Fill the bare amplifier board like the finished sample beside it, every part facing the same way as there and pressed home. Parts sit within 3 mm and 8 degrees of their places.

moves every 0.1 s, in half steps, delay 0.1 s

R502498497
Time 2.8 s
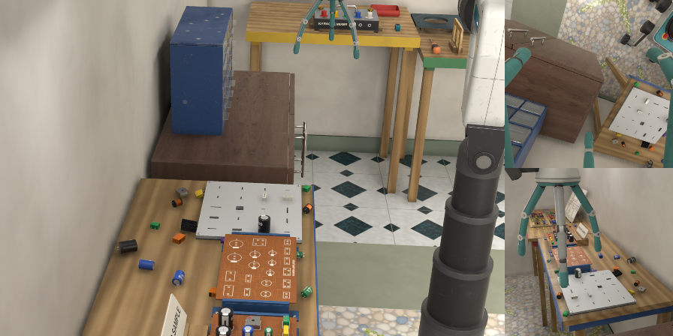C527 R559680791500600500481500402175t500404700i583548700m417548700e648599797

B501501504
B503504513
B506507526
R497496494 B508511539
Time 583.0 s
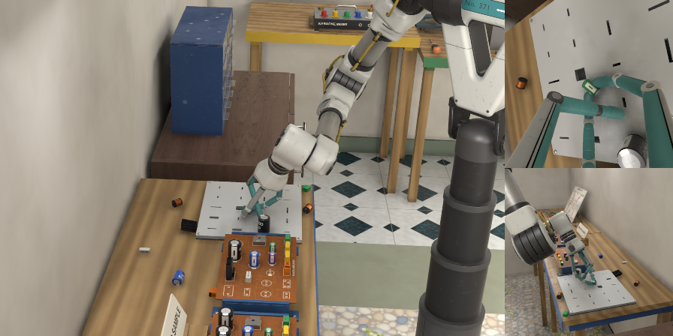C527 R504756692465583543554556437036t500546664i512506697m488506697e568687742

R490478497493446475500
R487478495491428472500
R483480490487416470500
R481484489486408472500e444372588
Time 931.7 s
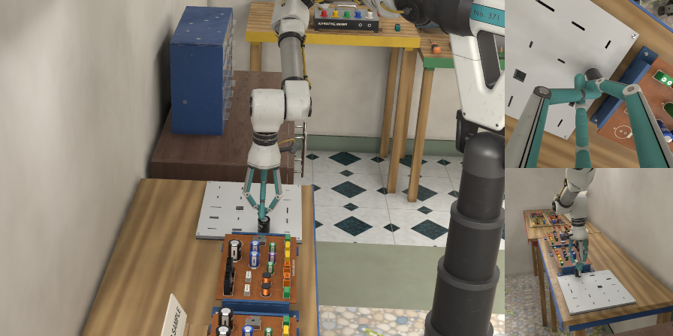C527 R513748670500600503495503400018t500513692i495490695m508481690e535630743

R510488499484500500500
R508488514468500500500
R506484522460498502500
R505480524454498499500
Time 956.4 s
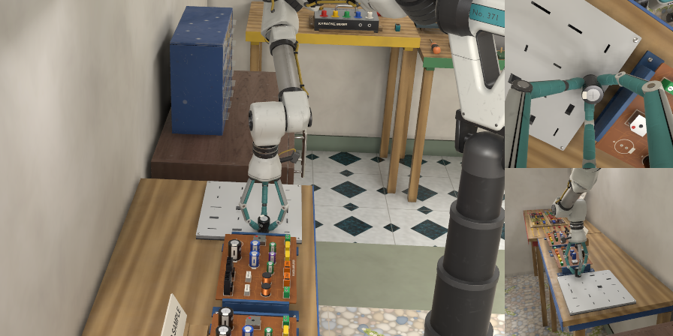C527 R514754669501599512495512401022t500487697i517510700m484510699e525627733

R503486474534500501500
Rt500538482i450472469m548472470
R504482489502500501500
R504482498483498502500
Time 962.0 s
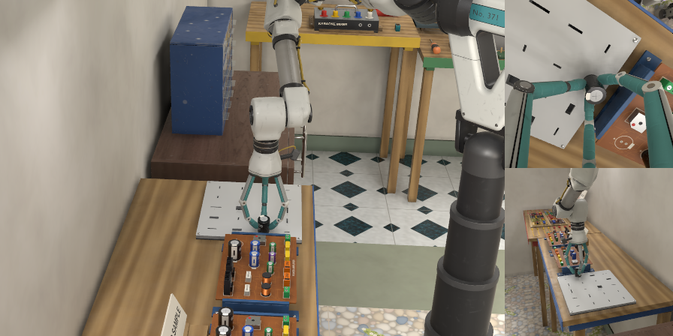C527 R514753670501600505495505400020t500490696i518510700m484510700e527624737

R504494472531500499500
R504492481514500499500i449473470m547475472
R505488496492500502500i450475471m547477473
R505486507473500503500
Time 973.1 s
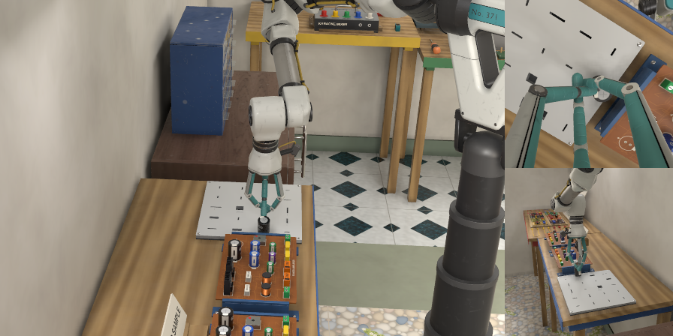C527 R514747672501599516495516401016t500508693i498489696m508478692e526627735

R508480518460500502500t500489506i501509502m494520506
R505484535460500502500t500485508i502507503m492518507
R504484537458500501500t500483508i504508503m490519507
R503484531465500501500t500484508i504507503
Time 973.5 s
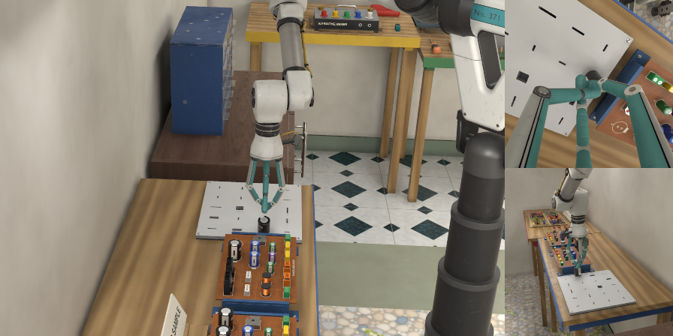C527 R514744672500600494495494400013t500513692i498494697m507483693e531613742

R502484522t500484507m491518507
R503484511
R504484505
R503486502i497503499
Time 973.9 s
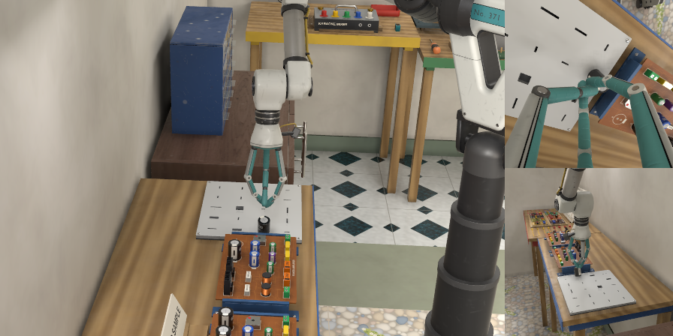C527 R514742675499598482495482402003t500509695i506498701m498491698e535602746

hold
hold
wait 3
Rt500486504i499505499m499510500
Rt500486502i507510498m492514500
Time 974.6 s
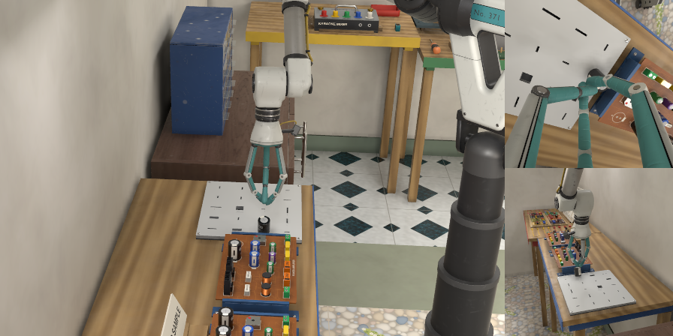C527 R514741676499598481495481402003t500508695i507498701m498492698e536600746

Rt500486502i508510498m492515501
Rt500484504i511510500m489517503
Rt500482503i515510501m487514502
Rt500483502i516510501m484510501
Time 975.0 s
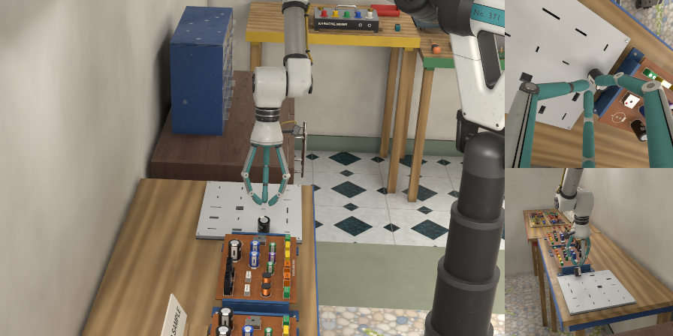C527 R514741676499598481495481402015t500492698i517509699m487507699e536600746

Rt500484501i513508500m484509501
Rt500483501m489507500
Rt500485500
Rm497502500
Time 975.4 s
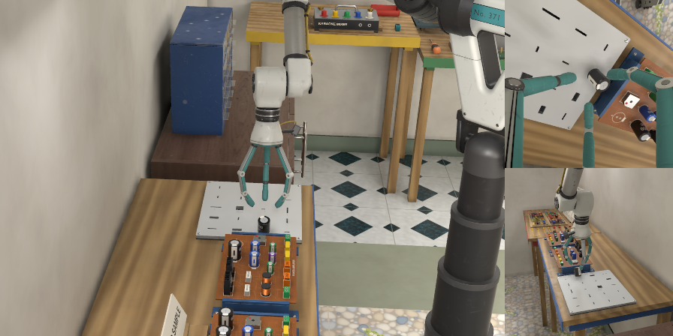C527 R514741676499598481495481402056t500469700i532519700m469518700e536600746

hold
hold
hold
R503500490509500500500
R503502479521500500500
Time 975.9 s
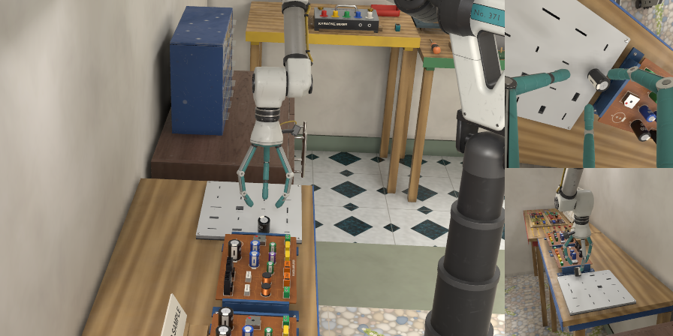C527 R514741676499598481495481402062t500462699i532519699m468519700e536600746

R502504464533500498500
R501504454542500499500
R499506449549500498500
R500506447551500499500
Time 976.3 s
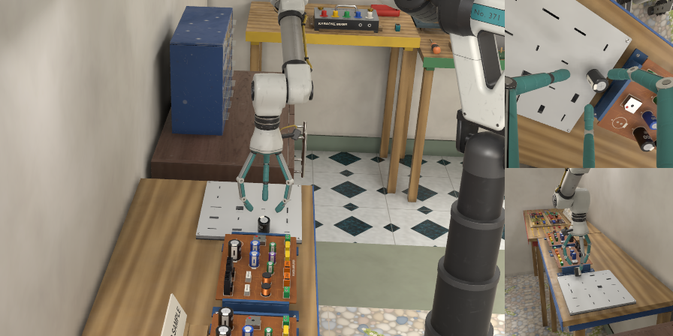C527 R514742672500600497495497400063t500462699i532519699m467519700e532611743

R501506450549500498500
R500506456544500500500
R500514475532498500500
R503524495
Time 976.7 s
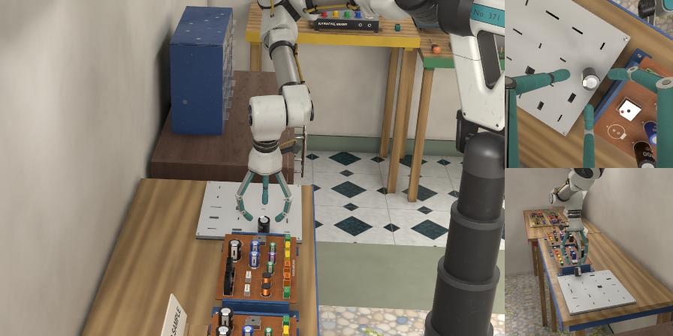C527 R514743665502597525495525403063t500462699i532519699m467519700e524634729

R505536512
R505542516502500501500
R503538515
R502528508
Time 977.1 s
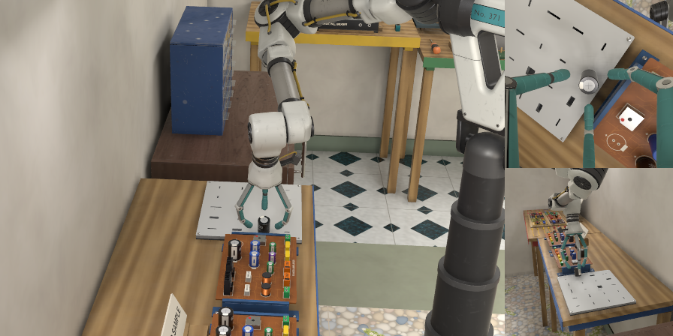C527 R514749666502595532496532406063t500462699i532519699m467519700e523640724

R502516505
hold
hold
hold
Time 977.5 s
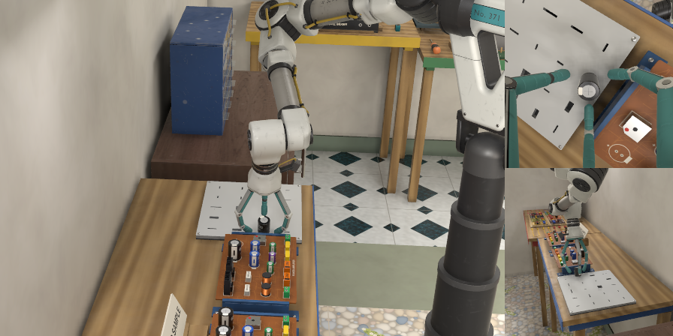C527 R514753667502595532496532405063t500462699i532519699m467519700e523642724

hold
Rt500505500i496497500m504497500
hold
Rt500505500i496497500m504497500
Rt500505500i495498500m505498500
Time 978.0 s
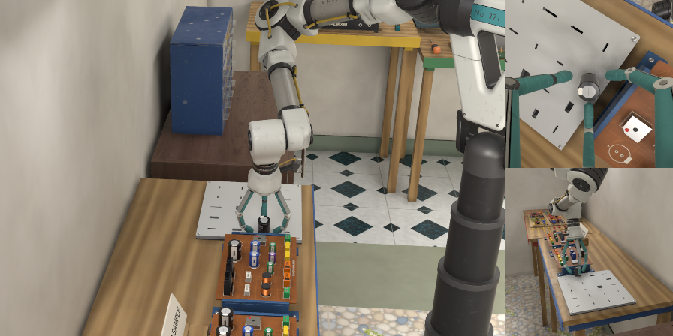C527 R514753667502595532496532405054t500467699i529516700m471516700e523642724

Ri495498500m505498500
Rt500505500i495498500m505498500
Rt500504500i496497500m505497500
Rt500504500i496497500m504497500
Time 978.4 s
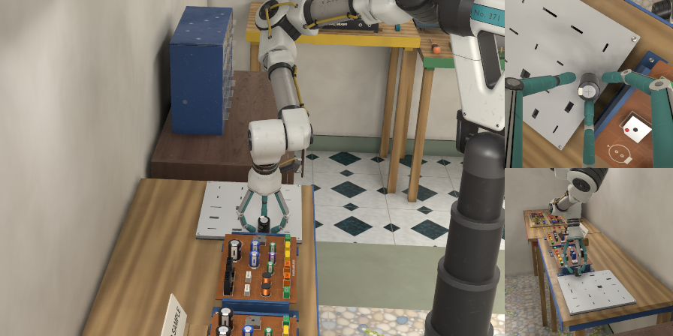C527 R514753667502595532496532405042t500473699i524514699m476514700e523642724

Rt500504500i496497500m504497500
Rt500504500i496498500m504497500
Rt500504500i496498500m505498500
Rt500504500i496498500m505498500
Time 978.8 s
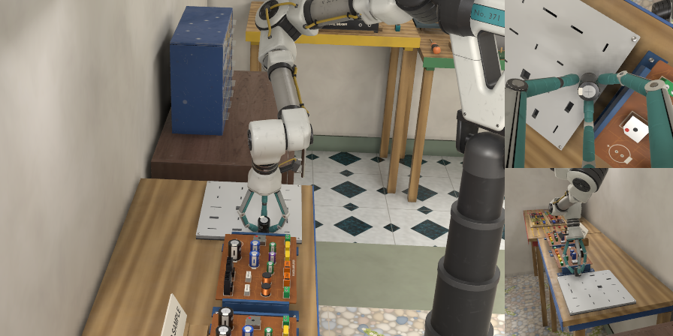C527 R514753667502595532495532405031t500478699i519511699m482510700e523642724

Rt500504500i496497500m505498500
Rt500500501i499499500m501499500
Rt500515495i480489492m520489492
Rt500527489i465480483m534480483
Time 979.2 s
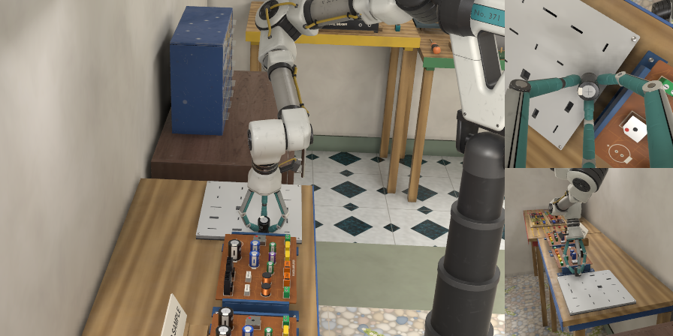C527 R514753667502595532495532405027t500480700i518510700m484509700e523642724

Rt500529488i463479481m537479481
Ri464477481m537479481
Rt500528488i463476480m537479480
Rt500529488m539479480
Ri462475479m539479479
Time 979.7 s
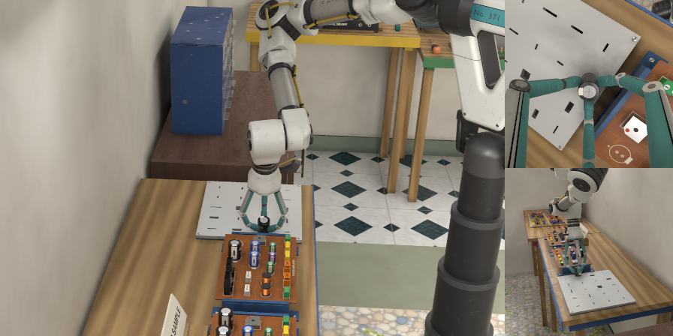C527 R514753667502595532495532405023t500482698i515510699m485508699e523642724

R505490503496500500500t500532486i458473476m542477476
R506478510488500500500t500536484i454470472m547474472
R506468517481500501500t500538482i452469469m549473469
R505468519477500503500t500536483i452467469m550472469
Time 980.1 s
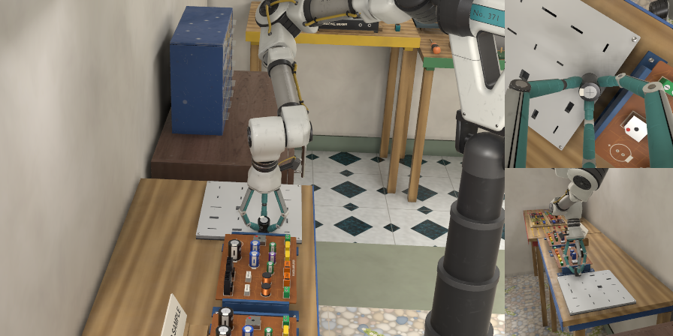C527 R514753668502596528495528404022t500484697i515512699m485509699e524640726

R506474517480500503500t500536483i452468469m549470469
R506480510
R504484500504500500500
R502486488522500498500
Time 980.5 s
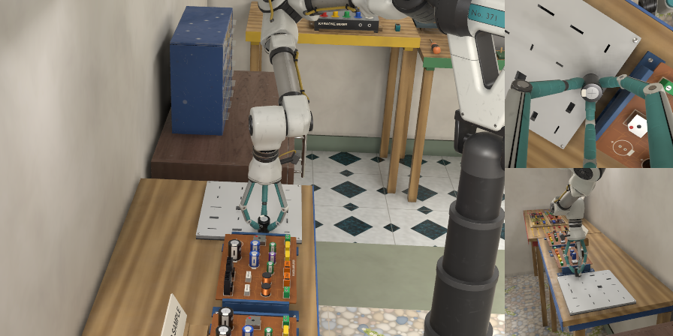C527 R514752669501598518495518402022t500486697i515514700m485511700e526632733

R503488479535500499500
R502488471542500499500
R504488472538500498500
R503486479525500500500
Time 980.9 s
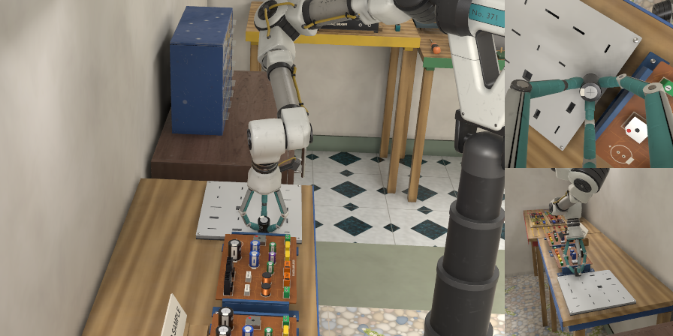C527 R514752668502593535496535407022t500485697i515513699m485510700e523641725

R505482491504500500500
R504480505483500502500
R506480515469500503500
R506480522461500503500
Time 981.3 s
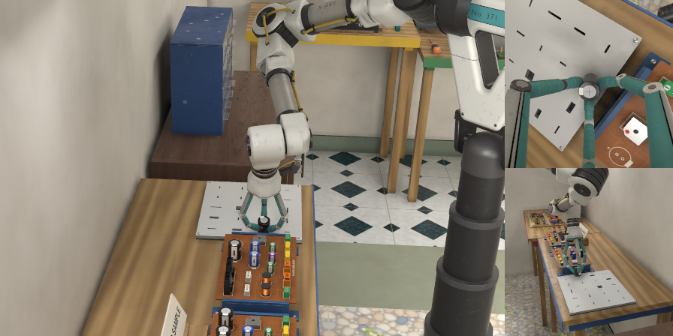C527 R514752668502593536496536407022t500484698i515512699m485509699e522645721

R506482522466500504500
R506486515478500502500
R505488503497500501500
R503488490519500499500
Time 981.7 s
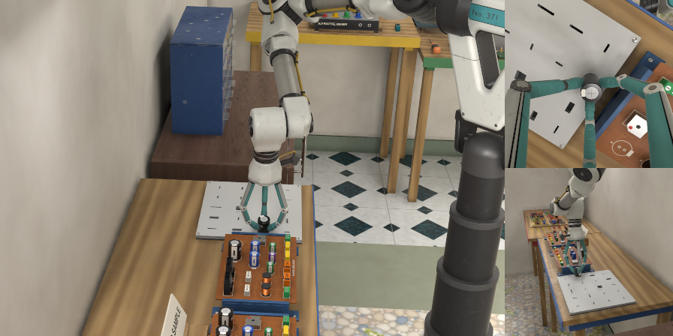C527 R514752669501598519496519402022t500486697i515514699m485510700e526633732

R503490479535502499500
R502490471542502499500
R504488472538500498500
R503486479
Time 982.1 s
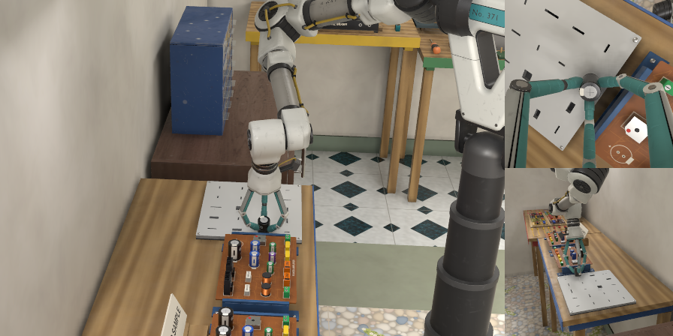C527 R514753668502593536495536407022t500484697i515512699m485509699e523642725

R505484491504500500500t500538482i453470471m549472470
R504480505483500502500t500538482i452469470m549472469
R506480515469500503500
R506480522461500503500
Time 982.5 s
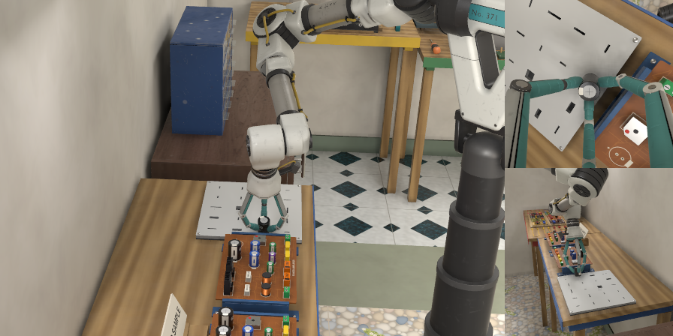C527 R514752667502593536496536407022t500484698i514512699m485509699e523645721

R506484522466500504500
R506486515
R505488503497500501500
R504490489519500499500
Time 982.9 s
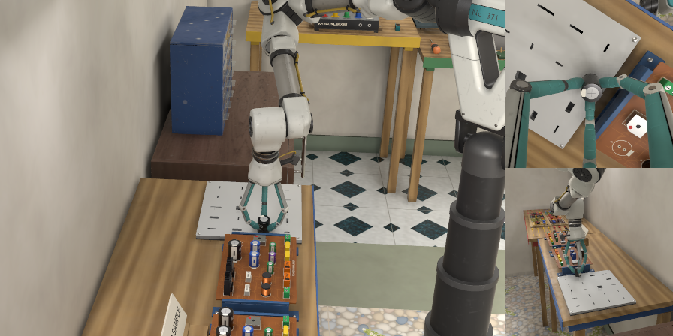C527 R514752669501598519495519402022t500486697i515514700m485510699e526634732

R503490479533500498500
R502490471542500499500
R504488472538500498500
R505486480525500500500
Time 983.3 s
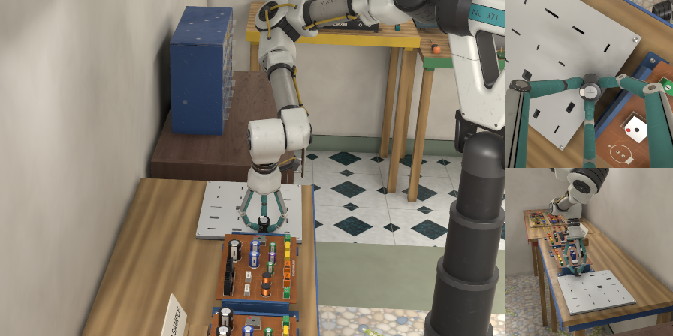C527 R514753667502593536496536407022t500484697i515513699m485509699e524642725

hold
R504484489
hold
hold
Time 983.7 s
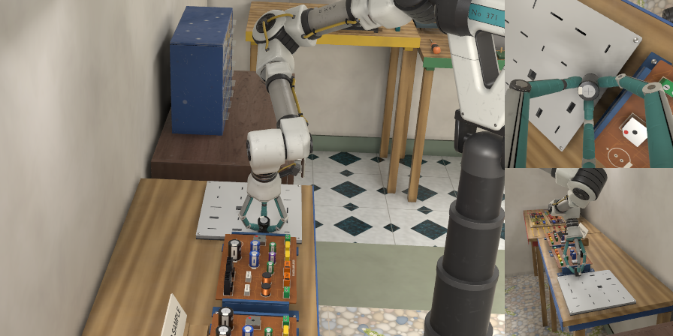C527 R514752667502591542496542409022t500483698i514512699m485508699e522648719

R504482493495500502500
R503482502483500502500
R506482510471500502500
R506482517466500504500
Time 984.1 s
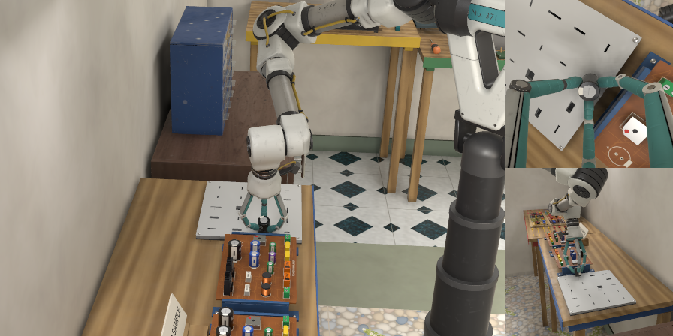C527 R514752667502593537496537407022t500484698i514512699m485509699e523646721

R506486522464502503500
R505488524462502502500
R506490522469500501500
R506492515481500501500t500534484
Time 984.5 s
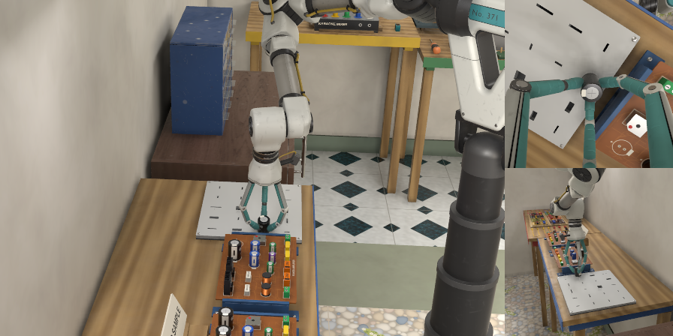C527 R514752669501599516495516401022t500486696i515514700m485510699e526633732

hold
hold
hold
hold
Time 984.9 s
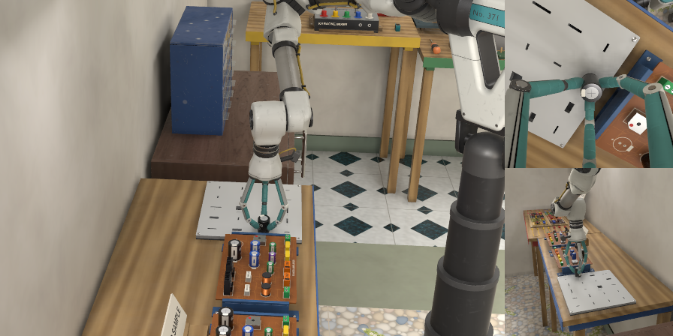C527 R514753669500599510495510401022t500486696i514514700m485510699e527628736

R504490500507500499500
R505490491521500500500
R504490484531500499500
R504490477538500498500
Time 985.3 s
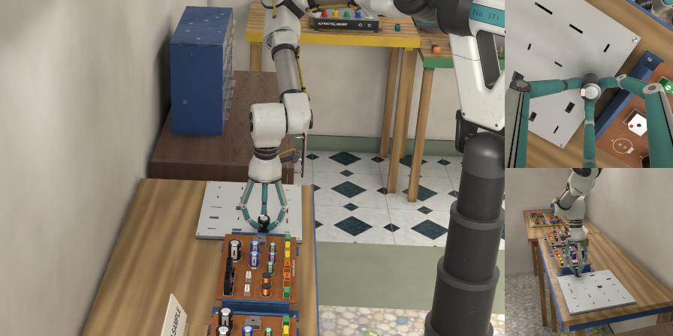C527 R514752669501599516495516401022t500485697i514514699m485510699e527630735

R504492472539500499500
R503492470539500499500
R503492474534500501500
R505490480
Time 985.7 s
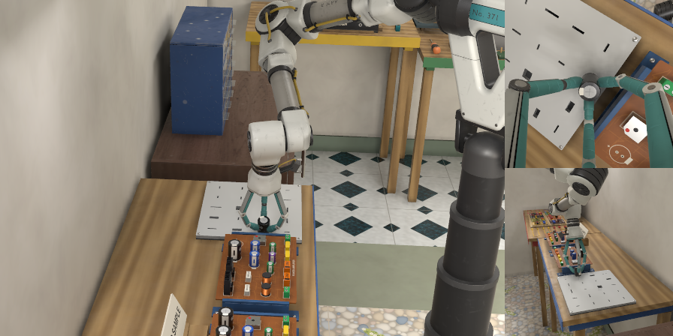C527 R514753667502593537496537407022t500483697i514512699m485508699e524644724

R504488489504500500500t500538483i453470471m549474471
R504484500486502501500
R506480510471502502500
R506480517464500503500t500539482m548474471
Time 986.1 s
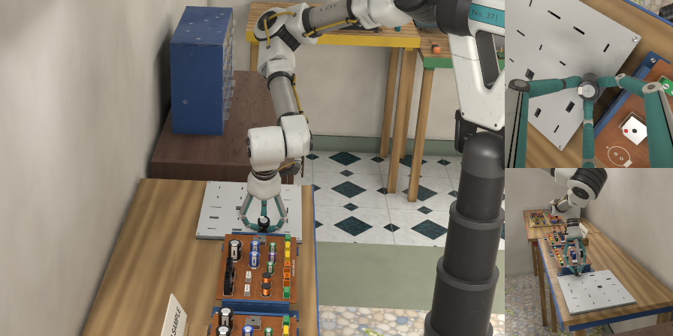C527 R514753667502593537495537407022t500483698i514511699m485508699e523647721

R506482522462500502500
R505482524462500502500t500536483i452468469m549471469
R506484522469500503500
hold
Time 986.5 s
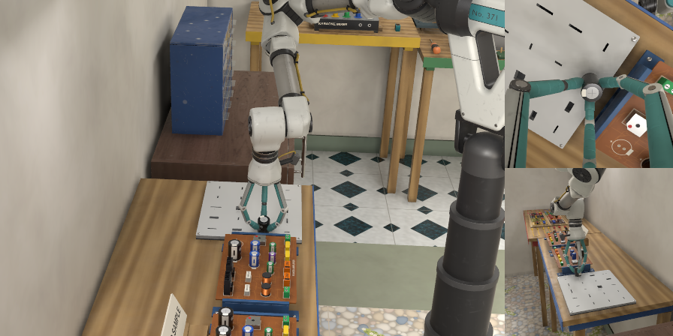C527 R514752669501599516495516401022t500486696i514514700m485510700e526634732

R506486506499500502500
R504488493517500498500
R503488483531500499500
R504490477538500498500
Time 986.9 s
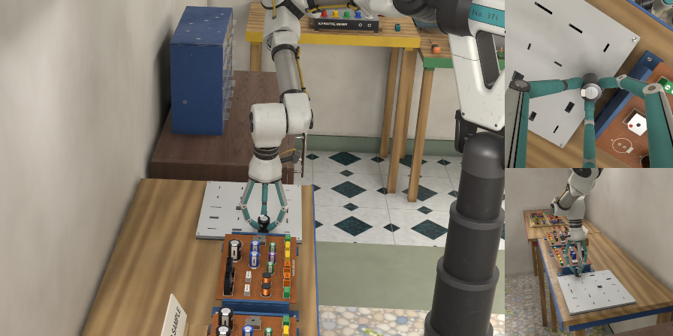C527 R514752669501599516496516401022t500485696i514514700m485509700e527630735

R504490472539502499500
R503492470539502499500
R503492474533500498500
R505490480i453469470m549472470
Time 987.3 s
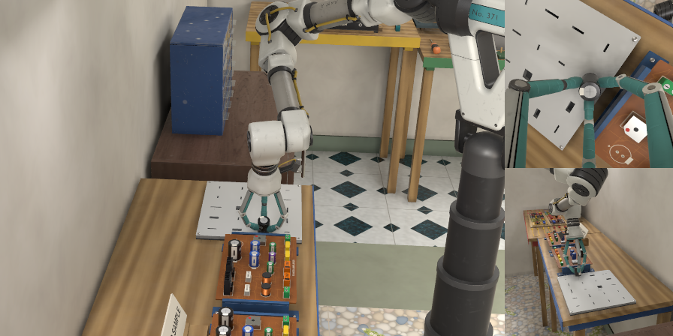C527 R514752667502593537495537407022t500483697i514512699m485508699e524645724

R506488490503500502500
R504484500485500503500
R506482510473500503500
R506480517465500501500
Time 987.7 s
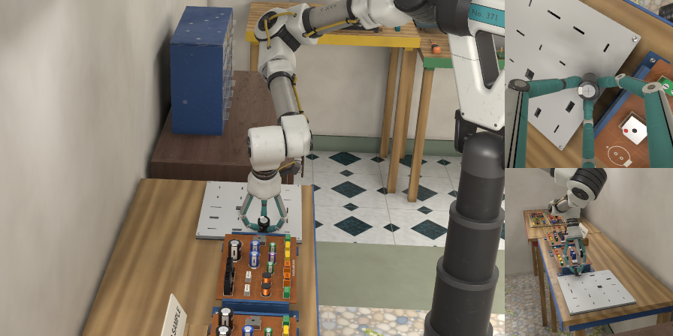C527 R514753667502593537496537407022t500483697i514512699m485508699e524648721

R506482522462500502500i453468470m549472469
R505482524462500502500
R506484522469502503500
hold
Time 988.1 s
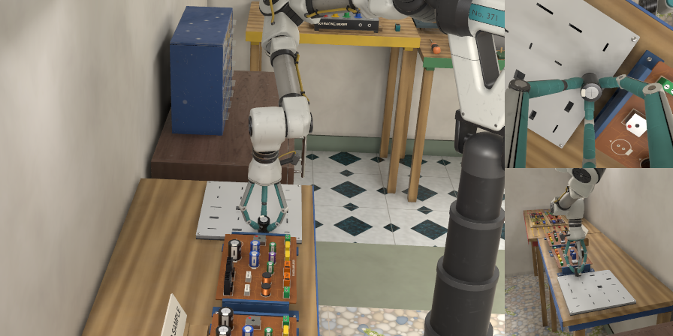C527 R514752668501599516496516401022t500485696i514514700m485509700e526634732

R506486506497502501500
R504488493517500498500
R503488483531500499500
R504488477538500498500
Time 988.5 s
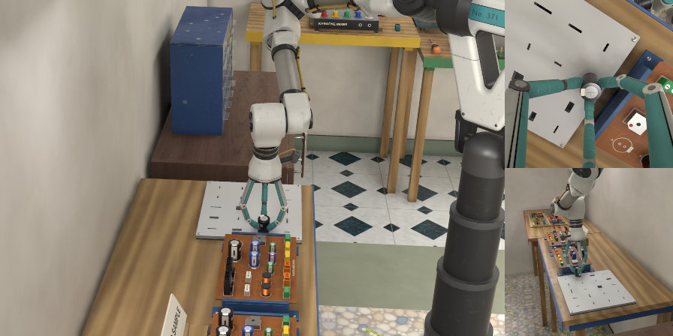C527 R514752669501599516495516401022t500485696i514513700m485509699e527631735

R504490472539500499500
R504492472539500499500
R503492474532500500500
R505492480521500500500t500537483i453469470m549473470
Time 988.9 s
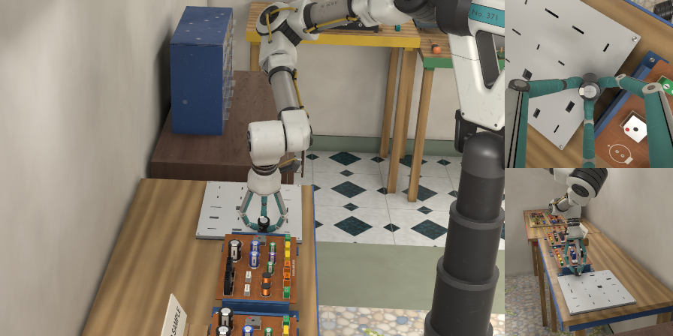C527 R514752667502593536495537407022t500483697i514512699m485508699e524645724

R504488489504500500500
R506484501486500501500
R506482510473500503500t500540482i454471472m548475471
R507480516466500504500
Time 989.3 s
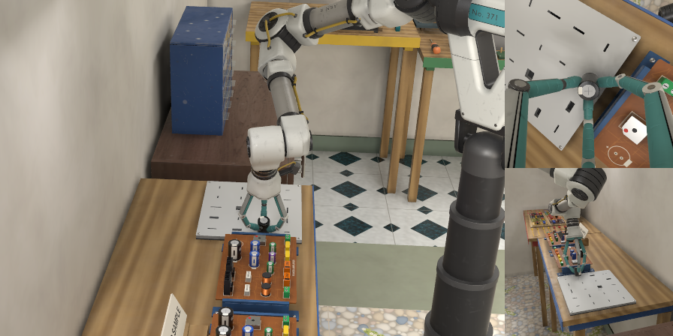C527 R514752667502593537496537407022t500483697i514512699m485508699e524648721

R507482520464500503500i454469471m549473470
R505484524462500502500
R506484522468500500500t500535484i453467469m549470469
hold
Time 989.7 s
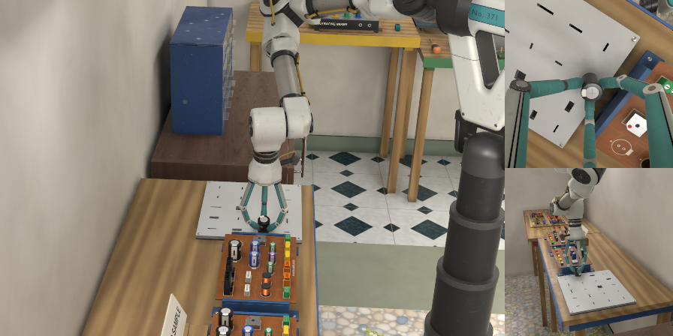C527 R514752668501599516495517401022t500486696i514515700m485510700e527635732

hold
R504488505497502501500
hold
hold
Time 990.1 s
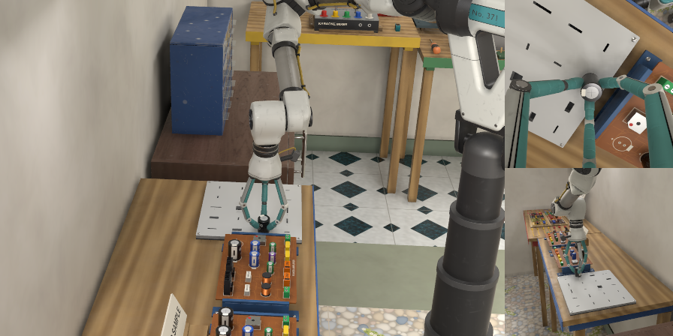C527 R514752669501599510495510401022t500486697i514514700m485510700e528628736

hold
R505488498509500500500
R504488489523500499500
R505488480535500499500
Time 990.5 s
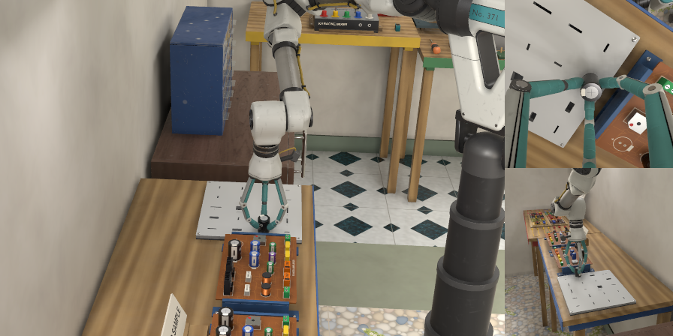C527 R514752669501599512495512401022t500486697i514514700m485510700e528629736

R504490472542500499500
R503492470545500498500
R503494467545500498500
R502494471538500498500t500537482i453468470m549472469
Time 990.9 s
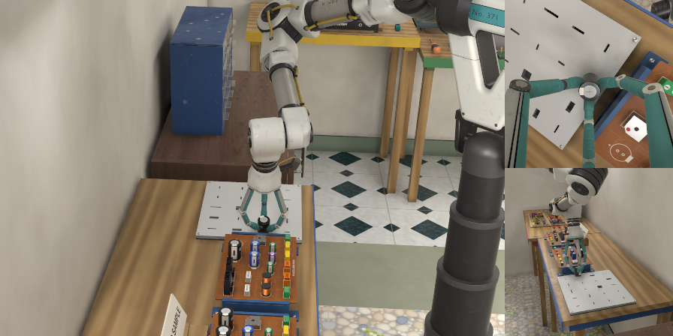C527 R514752667502594534496534406022t500484697i514513699m485508700e525643726

R504492477
R504488489503502502500i454471472m548475471
R506484501483502502500t500539482i453470470m549474469
R506480510469500503500
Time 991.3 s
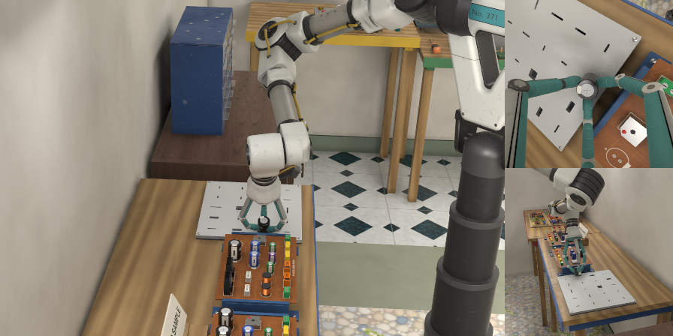C527 R514753667502590544496544410022t500482698i514511699m485507699e524652717

R506480517461500503500
R506480522459500504500
R506482526457500503500
R507484525465500501500
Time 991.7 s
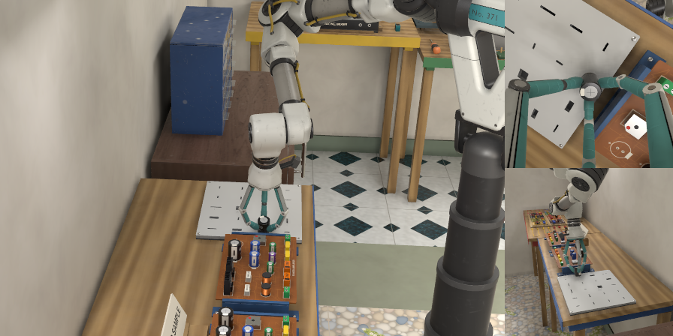C527 R514752668501597523495523403022t500485696i514513699m485509699e526640729

hold
R504486505498502499500
R505488491519502499500
R504488481532500500500
